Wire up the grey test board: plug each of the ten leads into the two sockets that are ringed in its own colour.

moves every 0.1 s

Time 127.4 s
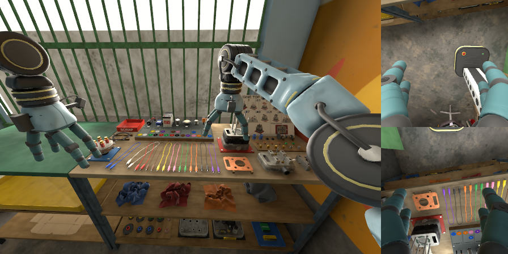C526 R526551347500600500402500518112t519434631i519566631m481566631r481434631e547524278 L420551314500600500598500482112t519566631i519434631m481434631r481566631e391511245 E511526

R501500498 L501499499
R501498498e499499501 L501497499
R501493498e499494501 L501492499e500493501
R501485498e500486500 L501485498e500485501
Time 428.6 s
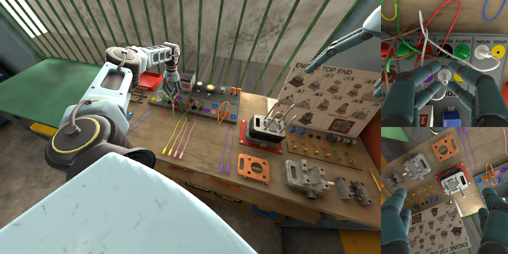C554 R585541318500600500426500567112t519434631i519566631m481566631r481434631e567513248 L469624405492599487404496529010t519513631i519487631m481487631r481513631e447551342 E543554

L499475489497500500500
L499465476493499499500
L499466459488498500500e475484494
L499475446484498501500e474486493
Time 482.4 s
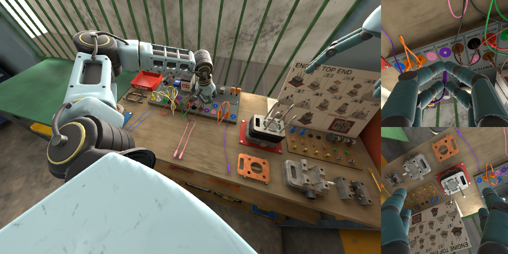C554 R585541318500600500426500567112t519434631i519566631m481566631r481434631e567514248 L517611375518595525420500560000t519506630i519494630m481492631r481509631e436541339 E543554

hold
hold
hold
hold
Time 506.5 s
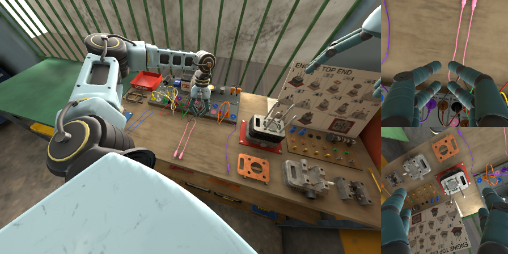C554 R585541318500600500426500567112t519434631i519566631m481566631r481434631e567514248 L508614353494595470401499516009t519513631i519487631m481487631r481513631e441543341 E543554

L534507445478495503500e534504506
L534508446479495502500
L534510445479495502500
L535511446479495501500i500499500
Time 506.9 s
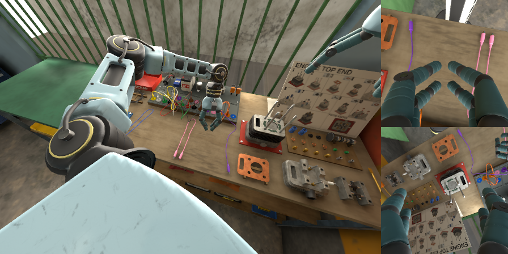C554 R585541318500600500426500567112t519434631i519566631m481566631r481434631e567514248 L518616337493587450401499511009t519513631i519488631m481487631r481513631e452545342 E543554

L535512445478495501500
L534512445478495501500
L534513445478495501500
L533513447479495501500
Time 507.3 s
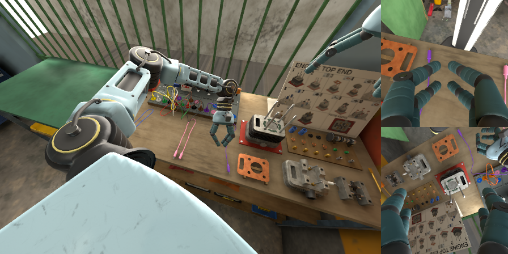C554 R585541318500600500426500567112t519434631i519566631m481566631r481434631e567514248 L531621316495569428400499506010t519513631i519487631m481487631r481513631e462552342 E543554

L530512453481495500500
L525510461485496500500
L516506474490497499500
hold
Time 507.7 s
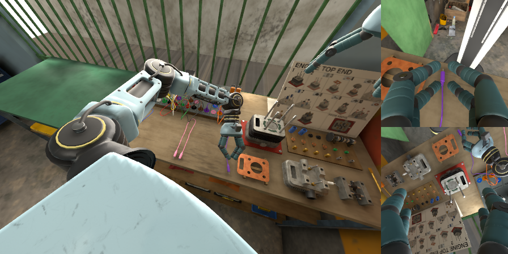C554 R585541318500600500426500567112t519434631i519566631m481566631r481434631e567514248 L538624304498557418400499502010t519513631i519487631m481487631r481513631e470559341 E543554

hold
hold
hold
hold
L500506498496500500500
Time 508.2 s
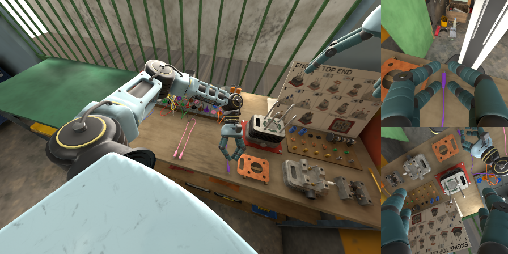C554 R585541318500600500426500567112t519434631i519566631m481566631r481434631e567514248 L539624304499556417400500502010t519513631i519487631m481487631r481513631e470560340 E543554

L501514497491501500500
L501520497487501501500
L501522497485501501500
L500523496483501501500
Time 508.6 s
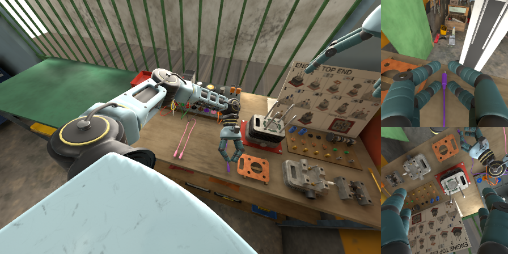C554 R585541318500600500426500567112t519434631i519566631m481566631r481434631e567514248 L539629303497545411400499503010t519513631i519487631m481487631r481513631e475567338 E543554

L500523495481501500500
L500519495483500500500
L499513496486500500500
L499506497
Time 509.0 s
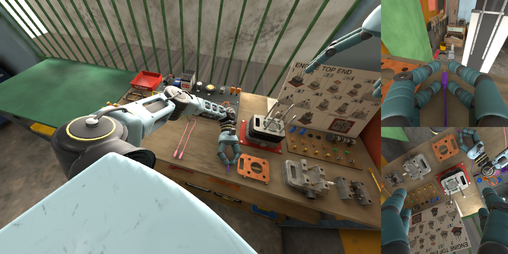C554 R585541318500600500426500567112t519434631i519566631m481566631r481434631e567514248 L539635302497526403400500503010t519513631i519487631m481487631r481513631e482578331 E543554

L499502498496500500500
hold
hold
hold
L500500498
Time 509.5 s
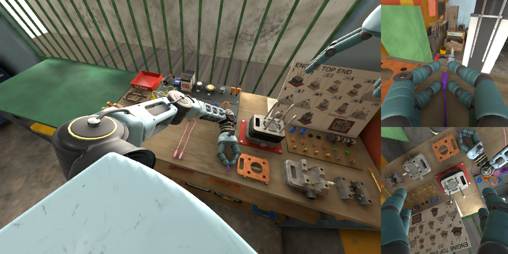C554 R585541318500600500426500567112t519434631i519566631m481566631r481434631e567514248 L539636302497522403400500503010t519513631i519487631m481487631r481513631e483580329 E543554

Lt500494500i500505500m500505500r500495500
hold
L499500499t500494500i500505500m500506500r500495500
Lt500496500i500505500m500501500r500499500
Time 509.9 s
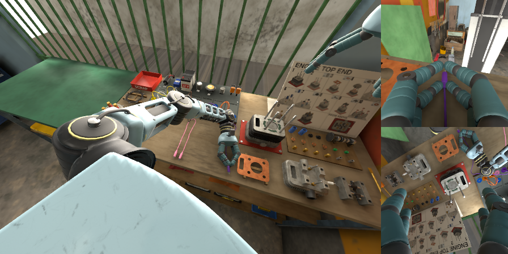C554 R585541318500600500426500567112t519434631i519566631m481566631r481434631e567514248 L539636302497522403400500503000t519506631i519491631m481490632r481510632e483580329 E543554

Lt500498499i500502499m500503499r500497499
L499501498t500496497i500506496m500508496r500492496
L499503498t500497498i500505497m500507497r500493497
Lr500494498
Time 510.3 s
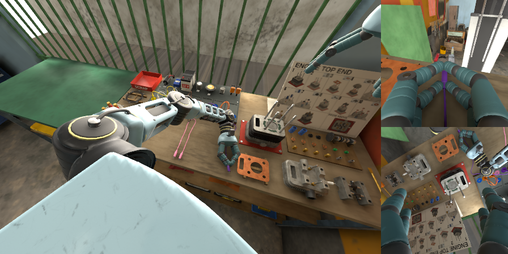C554 R585541318500600500426500567112t519434631i519566631m481566631r481434631e567514248 L539636302497522403400500503000t519505630i519493630m481491631r481509631e483580329 E543554

Lt500497499i500506498m500508497r500493497
Lt500493497i500510496m500512495r500488495
Li500512495m500514494r500486494
hold
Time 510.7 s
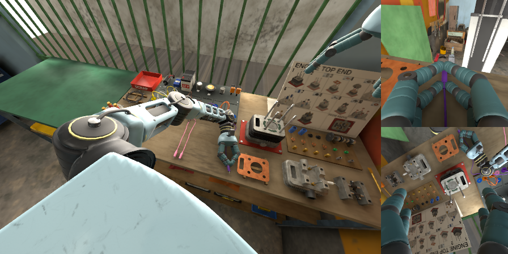C554 R585541318500600500426500567112t519434631i519566631m481566631r481434631e567514249 L539636302497522403400500503000t519505630i519493630m481491631r481508631e484581329 E543554

Lt500493497
Li500510495m500513494r500488494
L499501498t500494497i500509496m500512495r500489495
L499500498i500508496m500511495r500490495
L499497498t500495498i500508497m500510496r500491496
L500494498i500507497
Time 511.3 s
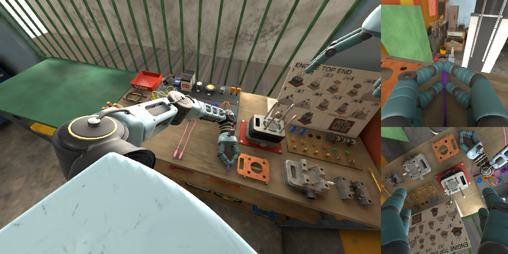C554 R585541318500600500426500567112t519434631i519566631m481566631r481434631e567514249 L539636302497522403400500503000t519505630i519493630m481491631r481508631e483580329 E543554

L500488500502500500500t500496498
L501483501504500500500t500496498i500507497m500509496r500492497
L500485501504500500500
hold
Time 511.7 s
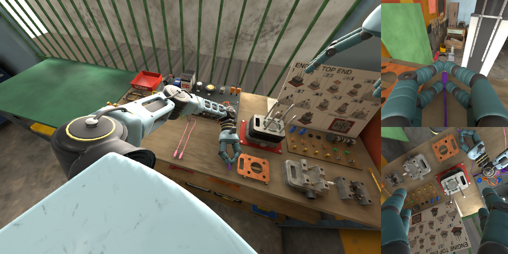C554 R585541318500600500426500567112t519434631i519566631m481566631r481434631e567514248 L539632303497526403400500503000t519505630i519493631m481491631r481509631e481577332 E543554

hold
Li500506497
hold
Lm500508497
L495492506504501500500
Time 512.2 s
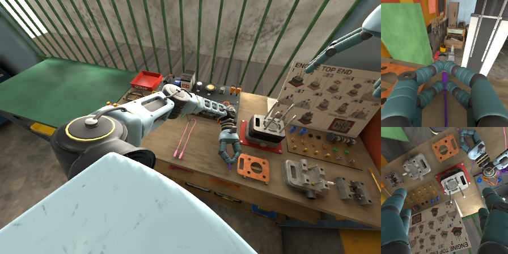C554 R585541318500600500426500567112t519434631i519566631m481566631r481434631e567514248 L539632303497526404400499503000t519505630i519493630m481491631r481509631e480576333 E543554

L486478520510502499500
L477468535517503499500
L470467545522503499500
L467472549525504499500
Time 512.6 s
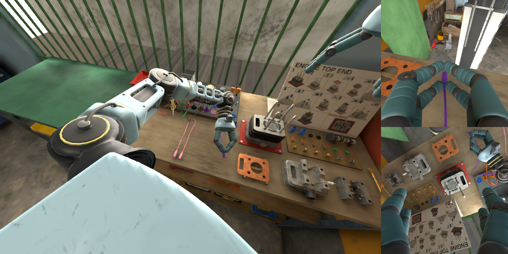C554 R585541318500600500426500567112t519434631i519566631m481566631r481434631e567514248 L532623314494544410400500506000t519505630i519493630m481491631r481509631e472566339 E543554

L466475551526505498500
L465477552526505498500
L465478552526505498500
L465479552526505497500e470468502
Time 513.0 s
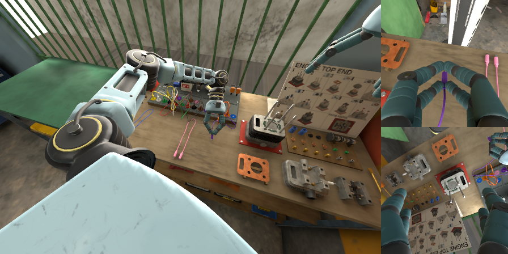C554 R585541318500600500426500567112t519434631i519566631m481566631r481434631e567514248 L520616333492569428401500511000t519505630i519493630m481491631r481509631e460553342 E543554

L465480552527505497500
L464482553527505497500
L464485553527505497500
L464488553526505497500
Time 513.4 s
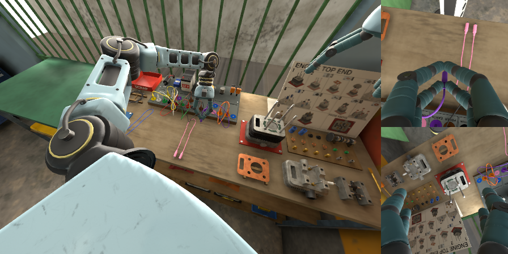C554 R585541318500600500426500567112t519434631i519566631m481566631r481434631e567514248 L510611349492586449401500515000t519505630i519493630m481491631r481509631e448545342 E543554

L464490554526505496500
L464493554527505496500
L464496555527505495500
L463498554527505495500
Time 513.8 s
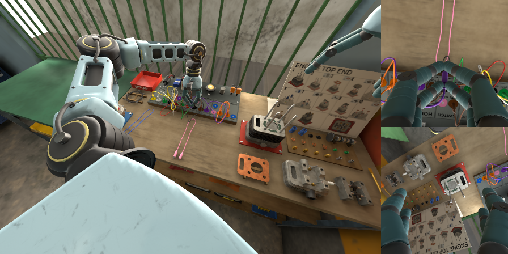C554 R585541318500600500426500567112t519434631i519566631m481566631r481434631e567514248 L497609370496598481402500521000t519505630i519493630m481491631r481509631e436543339 E543554

L463500554527504495500
L464501555527504494500
L464502555526504494500
L466502551524504494500
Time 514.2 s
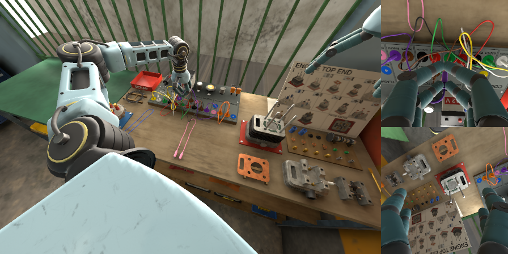C554 R585541318500600500426500567112t519434631i519566631m481566631r481434631e567514248 L485610389503599510403501526000t519505630i519493630m481491631r481509631e426545335 E543554

L470502544521504495500
L478501532516503497500
L488500518510502498500
hold
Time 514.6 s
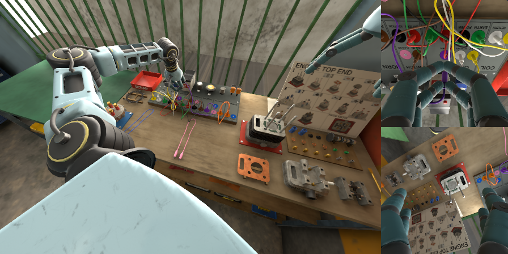C554 R585541318500600500426500567112t519434631i519566631m481566631r481434631e568514248 L478611400508596526404500529000t519505630i519493630m481491631r481509631e420547332 E543554

L499499501502500500500
hold
hold
L501508500
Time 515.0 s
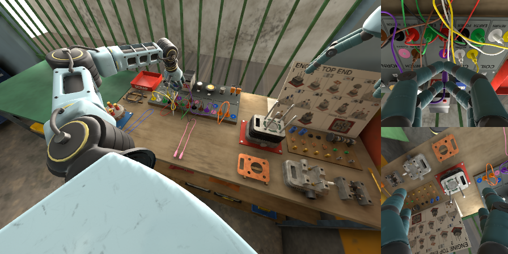C554 R585541318500600500426500567112t519434631i519566631m481566631r481434631e567514248 L478611401508596527404500529000t519505630i519493630m481491631r481509631e420547332 E543554

L503518501500500499500
L503528501500500498500
L502532500e507502503
L500530498500500498500e506502503
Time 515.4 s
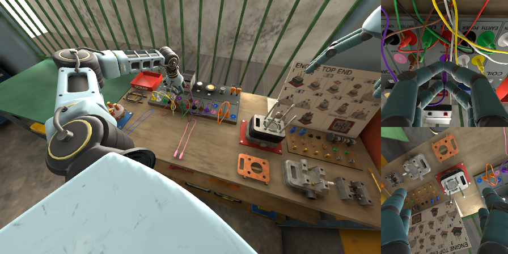C554 R585542318500600500426500567112t519434631i519566631m481566631r481434631e567514248 L479620401509596527404501529000t518505630i519493630m481491631r481509631e421548333 E543554

L499524498500500498500e505502502
L498515497e502503501
L496508497e501502500
hold
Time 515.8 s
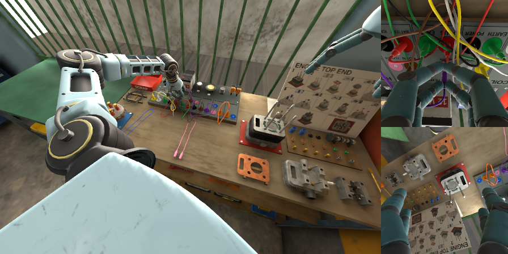C554 R585541318500600500426500567112t519434631i519566631m481566631r481434631e567513248 L479625401511596527404503529000t518504630i519492630m481491631r481509631e422549333 E543554

L497502498
L498504498
L498507498499500500500
L500507498497500501500
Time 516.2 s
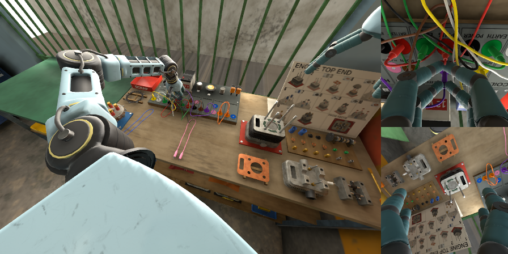C554 R585542318500600500426500567112t519434631i519566631m481566631r481434631e568513248 L478627401511596526404503529000t518504630i519492630m481491631r481509631e422549333 E543554

L501506498493500502500
L499504499488500504500
L496503501484501505500
L497502502482501506500
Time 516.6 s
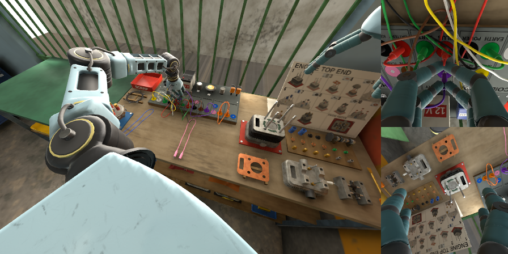C554 R585542318500600500426500567112t519434631i519566631m481566631r481434631e568514249 L477627402507599514404503529000t518505630i519492630m481491631r481508631e427549337 E543554

L500501502483501505500
L502501500488500504500
L501502499493500502500
hold
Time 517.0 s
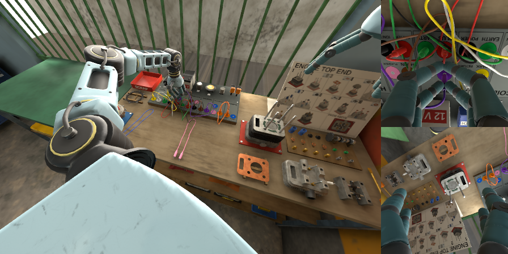C554 R585542318500600500426500567112t519434631i519566631m481566631r481434631e567513248 L478627402504600501404503529000t518505630i519492630m481492631r481508631e435549340 E543554

hold
hold
hold
L499503499493500503500i500508497m500509496
L499504500488500504500
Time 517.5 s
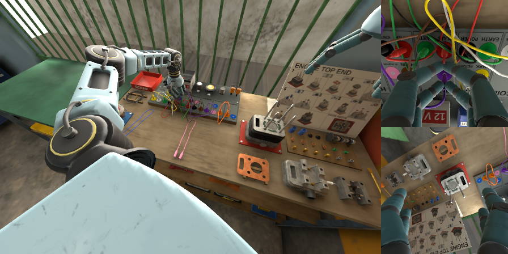C554 R585542318500600500426500567112t519434631i519566631m481566631r481434631e567514249 L478627402504600501404503529000t518505630i519492630m481492631r481508631e437549340 E543554

L499506501485501505500
L500508500486501504500
L500510498490501503500m500508497
L500511497
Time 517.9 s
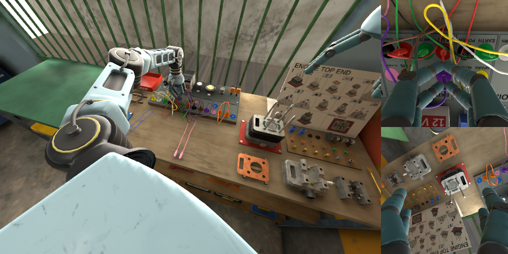C554 R585542318500600500426500567112t519434631i519566631m481566631r481434631e567514249 L477627403500599487404504529000t518505630i519493631m481492630r481509631e449553343 E543554

Li500507497
hold
L498511497
hold
hold
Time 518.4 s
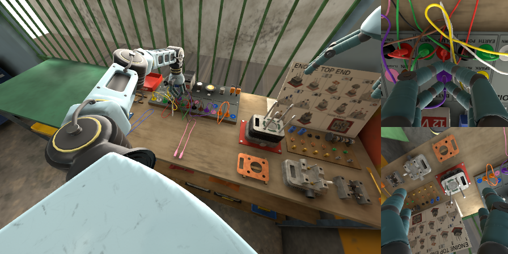C554 R585542318500600500426500567112t519434631i519566631m481566631r481434631e567514250 L478627404499599486404503529000t518505630i519493631m481492630r481509630e450553344 E543554

L499507496
L499503496
L499501495
L500500495
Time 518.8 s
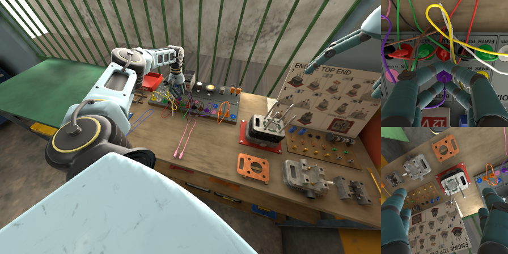C554 R585542318500600500426500567112t519434631i519566631m481566631r481434631e567514249 L478627403499599485404503529000t518505630i519493631m481492630r481508630e449552343 E543554

L500500495
hold
hold
hold
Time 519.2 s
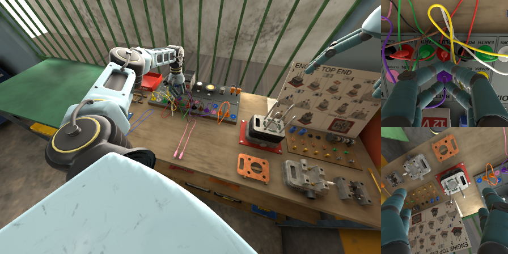C554 R585542318500600500426500567112t519434631i519566631m481566631r481434631e567513248 L478626402499599484404503529000t518505630i519493631m481492630r481508631e449552342 E543554

L500498497
L500496498t500499499i500504498m500505498r500495498
L500496499t500506501i500497500m500498500r500502500
L500496499500500500500t500509501i500493501m500494501r500506501
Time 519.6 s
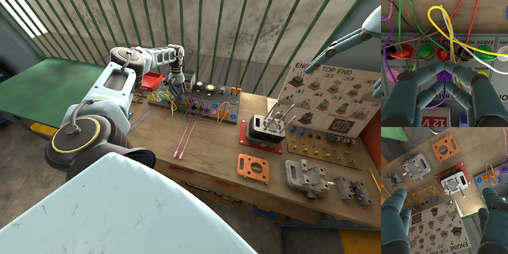C554 R585541318500600500426500567112t519434631i519566631m481566631r481434631e567513248 L478626402498599484404503529000t518507630i519492630m481491630r481509631e449552342 E543554

L500494498506500501500t500508501i500492501m500493501r500507501
L500491497512500501500t500505500i500495500r500507500
L500489496516500499500
L500488496517500496500m500499500r500501500
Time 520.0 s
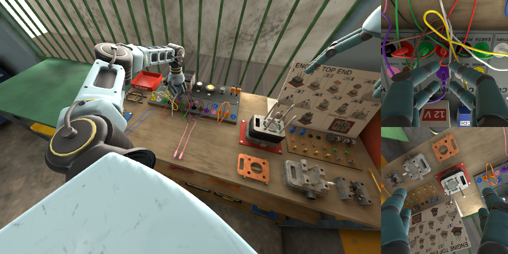C554 R585541318500600500426500567112t519434631i519566631m481566631r481434631e567513248 L478623402498600496404499529013t518515631i519485631m481485631r481516631e441549341 E543554

L500489497515500495500
L501491498512500496500e478493492
L501495498508500497500
L501497498
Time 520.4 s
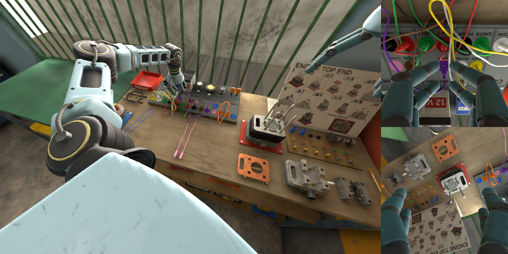C554 R585541318500600500426500567112t519434631i519566631m481566631r481434631e568513248 L478621402502599510404499529013t518515631i519485631m481485631r481515631e432546338 E543554

hold
hold
hold
L502501500498500501500t500498499i500503499m500504498r500496498
L504504501497500501500t500495498i500508498m500509497r500491497
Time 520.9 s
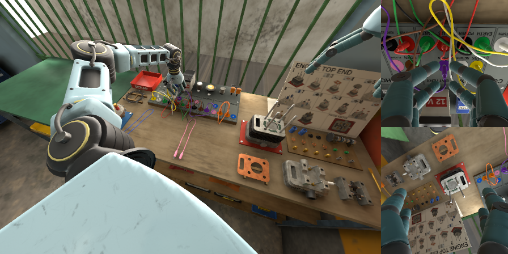C554 R585541318500600500426500567112t519434631i519566631m481566631r481434631e567514248 L478621402503599510404500529013t518514631i519486631m481485631r481515631e431546338 E543554

L503508502496500501500t500499500i500502500m500503499r500497499
L501510502496500501500t500497499i500505498m500505498r500495498
L498511501t500502502i500497502m500496502r500504502
L497511499t500502501i500497501r500505502
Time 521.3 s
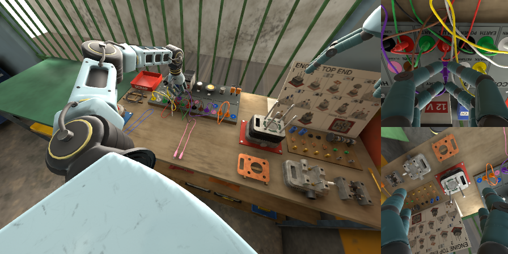C554 R585541318500600500426500567112t519434631i519566631m481566631r481434631e567514248 L479624403502600505404500529005t518512630i519490630m481490629r481509629e436547339 E543554

L497508499t500502501r500506503
hold
Lm500499500r500501500
L500499498
Lt500495500i500504500m500506500r500494500
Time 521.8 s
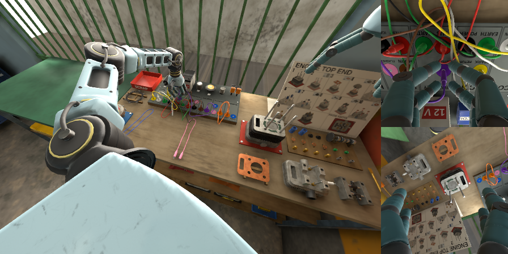C554 R585541318500600500426500567112t519434631i519566631m481566631r481434631e567513248 L478626403501600505404500529010t518514631i519487631m481486631r481514631e436547339 E543554

Lm500505500r500495500
Lt500495500i500504500m500505500r500495500
Lt500495500i500504501m500501500r500495500
Lt500495500i500504501r500499500
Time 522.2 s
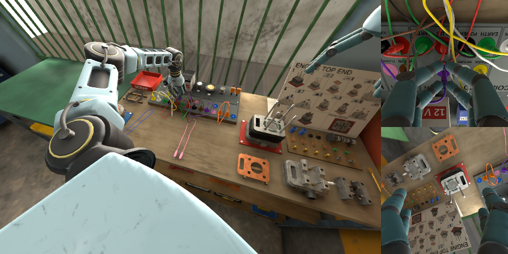C554 R585541318500600500426500567112t519434631i519566631m481566631r481434631e567514248 L478626403501600505404500529000t518507631i519491631m481490632r481510632e436547339 E543554

Lt500495500i500505500
Lt500494499i500506499r500500499
Li500508499
Lt500496498i500507497m500506498r500494498
Lt500493496i500512494m500511495r500489496
Lt500494497i500509495m500509497r500492497
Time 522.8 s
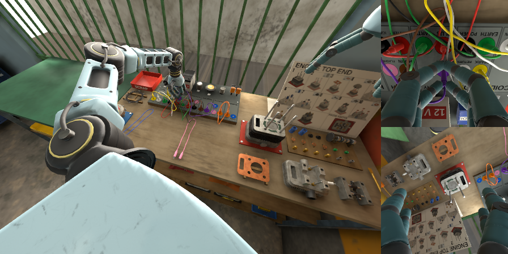C554 R585541318500600500426500567112t519434631i519566631m481566631r481434631e567514248 L478626403501600505404500529000t518505632i519493632m481491632r481509631e436547339 E543554

Li500509496r500492497
hold
Li500510496
hold
Lt500493497m500509496
Lr500491496
L500499497
L500500495
L500500494r500491497
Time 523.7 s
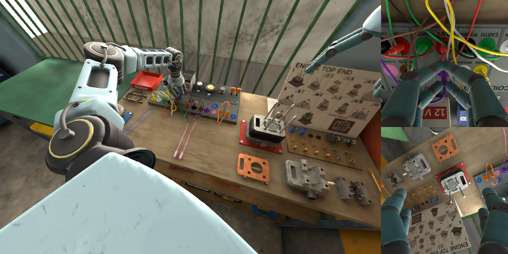C554 R585541318500600500426500567112t519434631i519566631m481566631r481434631e567514248 L478626403501600505404500529000t518504631i519493632m481491632r481509631e436547339 E543554

L500501494
L499502495i500511495m500510496
L498503497t500493497i500512495r500489496
L498504498t500492496i500513494m500511495r500489495
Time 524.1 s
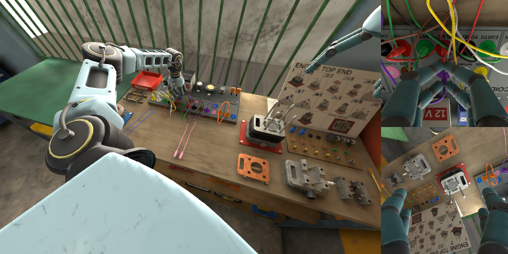C554 R585541318500600500426500567112t519434631i519566631m481566631r481434631e567514248 L478626402502600506404500529000t518504631i519493632m481491631r481508631e435547339 E543554

L499504498m500512495r500488495
hold
hold
L500505498499500501500
